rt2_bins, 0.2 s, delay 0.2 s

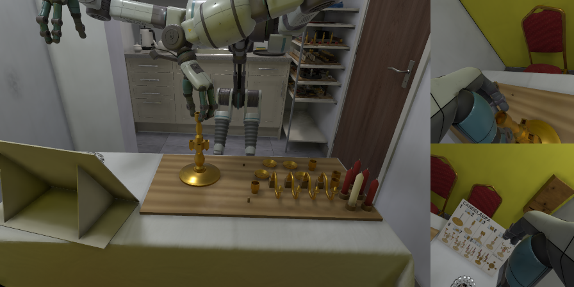R 604 -510 487, 0 0 -100, 100 0 0, 119, tips 21 -14 152, 30 130 154, 6 130 155. L 620 -85 256, 1 0 -100, -56 -83 -1, 30, tips 21 -33 153, 33 -83 154, 9 -83 154. Base. Camera 1419 96 565, -88 -14 -46, -16 99 1

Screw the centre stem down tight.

0 128 128 128 128 128 128 0 128 128 128 128 128 128 128 128 128 128 128 128 128 128 94 215 128 126 128 128 131 128 128 131 128 128 128 128
